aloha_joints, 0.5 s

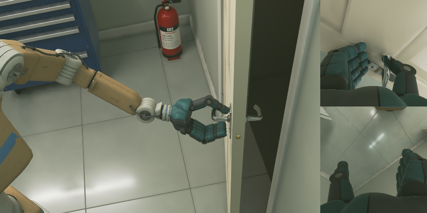R joints 51 12 44 14 -94 -85, 660 -242 968, 0 0 -100, 0 100 0, 156, tips 0 -96 181, 43 93 184, 14 93 184, -14 93 184, -43 93 184. L joints -21 40 76 -110 -25 10, 415 686 948, 88 45 -13, -14 51 85, 45, tips 0 40 181, 43 -31 184, 14 -31 184, -14 -31 184, -43 -31 184. Torso joints 685. Camera 891 -87 2162, -44 45 -77, 80 59 -12
[-0.361, 0.691, 1.324, -1.914, -0.431, 0.170, 0.29, 0.000, 0.040, 0.181, 0.043, -0.031, 0.184, 0.014, -0.031, 0.184, -0.014, -0.031, 0.184, -0.043, -0.031, 0.184, 0.898, 0.206, 0.773, 0.240, -1.647, -1.476, 1.00, 0.000, -0.096, 0.181, 0.043, 0.093, 0.184, 0.014, 0.093, 0.184, -0.014, 0.093, 0.184, -0.043, 0.093, 0.184, 0.685]

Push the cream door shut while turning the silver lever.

[-0.035, 0.652, 0.993, -1.832, -0.407, 0.194, 0.17, 0.000, 0.025, 0.179, 0.043, -0.031, 0.183, 0.014, -0.031, 0.183, -0.014, -0.031, 0.183, -0.043, -0.031, 0.183, 0.895, 0.208, 0.780, 0.242, -1.651, -1.476, 1.00, 0.000, -0.096, 0.181, 0.043, 0.093, 0.184, 0.014, 0.093, 0.184, -0.014, 0.093, 0.184, -0.043, 0.093, 0.184, 0.685]
